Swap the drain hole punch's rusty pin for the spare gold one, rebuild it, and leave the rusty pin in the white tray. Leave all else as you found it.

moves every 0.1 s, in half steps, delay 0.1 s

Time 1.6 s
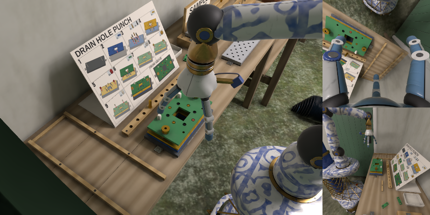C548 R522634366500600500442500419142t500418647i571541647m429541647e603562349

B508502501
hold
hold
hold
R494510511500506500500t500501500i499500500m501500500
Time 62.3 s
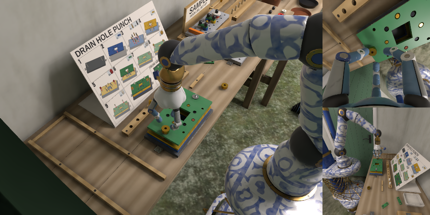C548 R510668387500600500599500490040t500472647i524514647m476514646e572568350

R491500492499510501500
R499500496499504501500
hold
hold
hold
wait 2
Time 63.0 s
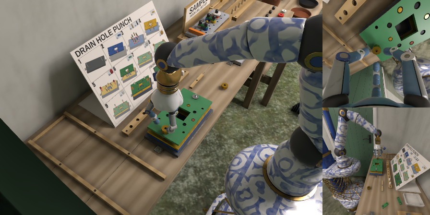C548 R508668385500600500598500482040t500472647i524514647m476514646e571568349

hold
R500510500t500501500i498499500
R501522501t500506498i493496497m506496498
R500532500t500502500i498499500m501499500
R500534500t500504499i495497499m505497499
R500526500t500499501i502501501m499501501
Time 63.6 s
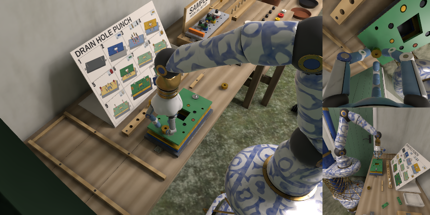C548 R508673385500600500598500482032t500476646i520512646m479512646e568569349

R500516500
R500508500
Rt500499500
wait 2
Rt500505500i496498500m504498500
hold
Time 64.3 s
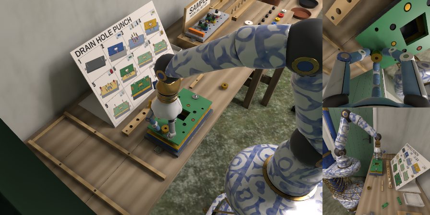C548 R508677385500600500598500482034t500475646i522512646m478513646e566570349

R500498500
Rt500505500i496498500m504498500
R500500500500498500500t500505500i500501500m504498500
R500500500500496500500t500505500m504498500
R500500500500494500500t500503498i495497498m504497498
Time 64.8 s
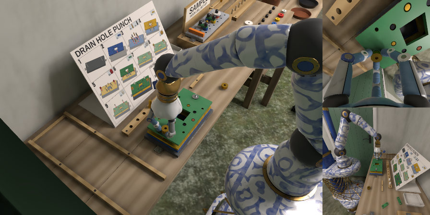C548 R508677385500600500599500483024t500481647i518511647m482511647e566570349

R501500501500486500500t500508496i487492494m511493494
R501500501500446500500i487491494
R500500500500406500500t500510495i487491493m513493493
R500498500500390500500t500512494i486491492m515493492
R500498500501386501500t500513493i484489491m517492490
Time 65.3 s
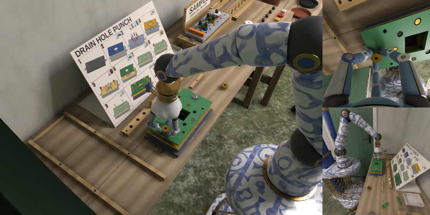C548 R508677385500600500597500524022t500482646i517510646m483509646e567570351

R500498500500386500500t500515493i483488490m519491489
R500498500500388500500t500515492i482488489m520490488
R500498500500388500500m520490489
R501498501500386500500
R501498501500386500500
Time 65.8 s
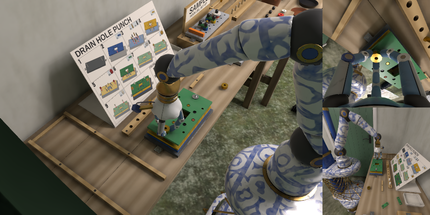C548 R508677385500600500524500597021t500482646i516510646m483509646e569569355

R501498501500386500500
R500498500499388499500
R500498500499388499500
R499498501500386500500
R499498501500386500500
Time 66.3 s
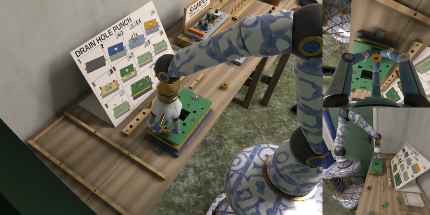C548 R508677385500600500425500566021t500482646i516510646m484509646e571569359

R500498500500386500500
R500498500500386500500
R499498501500386500500
R499498501500386500500
R500498500500386500500
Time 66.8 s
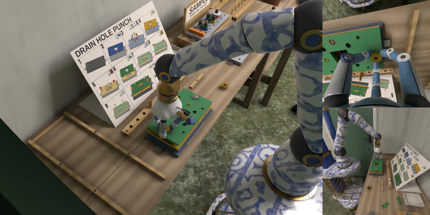C548 R508677385500600500407500463021t500482646i517509646m484509646e572569362

R500498500500386500500
R500498500500386500500
R500498500500386500500
R500498500500386500500e501500504
R500498500500394500500
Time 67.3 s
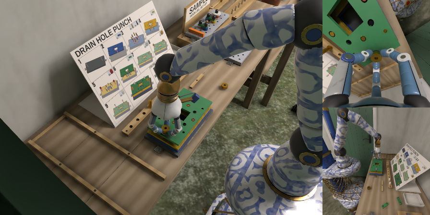C548 R508677385500600500490500400021t500482646i517509646m484509646e573569366

R500498500500434500500i482488490m519491489
hold
hold
hold
Rt500508496i490494495m510495495
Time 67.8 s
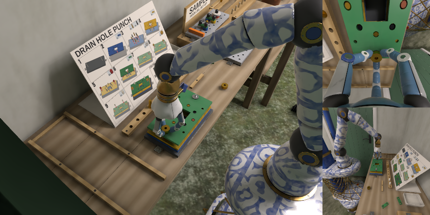C548 R508676385500600500540500408021t500482646i517509646m484510646e573569367

R500500500t500499500i499500500m500499500
Ri501500500m499500500
R500500500500508500500t500499500i501501500m499501500
R500500500500550500500t500498500i502501500m499501500
R500500500500594500500t500497500i502501500m498501500
R500500500500612500500i502501500m498501500
R501500501500614500500
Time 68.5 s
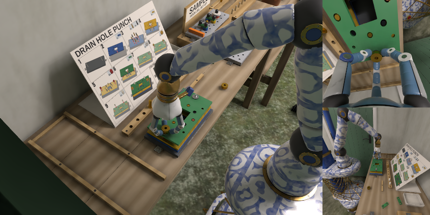C548 R508676385500600500503500400027t500479646i519511646m482511646e573569366

R500498500500616500500t500499500m498501500
R500498500500616500500t500499500i501501500
R500500500500616500500t500498500
R500500500500616500500m499500500
R500500500500616500500
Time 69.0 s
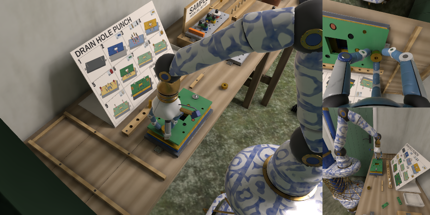C548 R508676385500600500412500453032t500476646i521512646m479512646e572568362

R500500500500616500500
R500500500500614500500
R500498500500614500500
R500498500500616500500
R501500501500616500500
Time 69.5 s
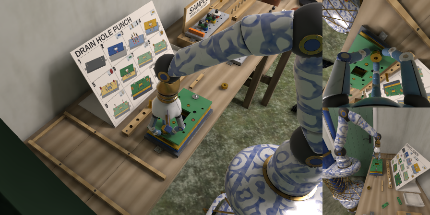C548 R508676385500600500419500558033t500475646i521512647m479512646e571569359

R500500500500616500500
R500500500500614500500
R500500500501614501500
R500500500501614501500
R500500500500616500500
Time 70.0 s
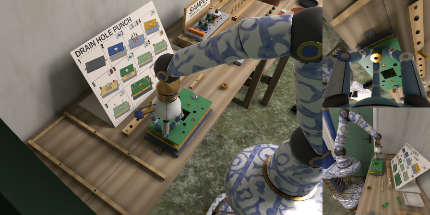C548 R508677385500600500515500599033t500475646i521512647m479512646e569569356

R500500500500616500500
R500498500500616500500
R501498499500614500500e494504477
R500500500501616501500
R500500500501606501500
